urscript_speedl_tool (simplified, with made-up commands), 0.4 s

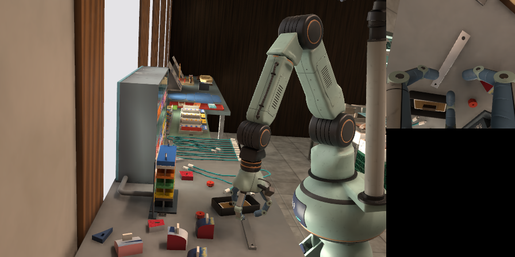R 192 517 1012, 1 100 0, -100 1 0, 48, tips 0 -32 133, 27 16 132, -27 16 132. Base. Camera 577, 2 25 97, 100 -7 0

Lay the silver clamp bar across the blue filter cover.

speedl(in_tool([0.010, -0.013, 0.029, 0.00, -0.01, 0.00]), a=5)
rq_move(168)
set_thumb([0.000, 0.000, 0.000])
set_index([-0.001, 0.000, 0.003])
set_middle([0.000, 0.000, 0.000])
set_base([0.000, 0.000, 0.000])
